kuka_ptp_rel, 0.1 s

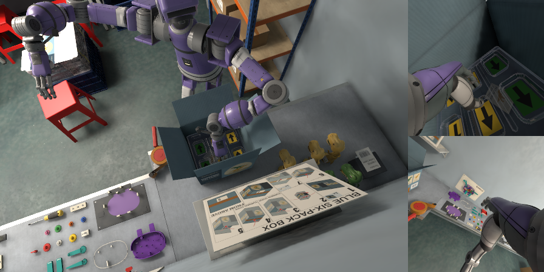R joints 130 75 -87 90 107 -76 -19, 468 -372 1315, 17 0 -99, 81 57 14, 96, tips 15 -36 106, 21 130 107, 4 130 109, -13 131 104. L joints 103 69 -123 123 42 -72 111, 380 316 940, -11 -9 -99, -74 -65 14, 30, tips 15 -24 124, 22 -69 126, 4 -69 125, -12 -68 122. Torso joints 521. Base. Camera 673 469 2097, -28 -21 -94, -42 91 -8

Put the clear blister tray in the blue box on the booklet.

R: PTP_REL {A1 0.09, A2 0.01, A3 0.06, A4 0.01, A5 0.00, A6 -0.07, A7 0.02}
L: PTP_REL {A1 -2.66, A2 -1.81, A3 -0.76, A4 -2.41, A5 -2.36, A6 2.00, A7 2.29}
L: GRIP(15.1)
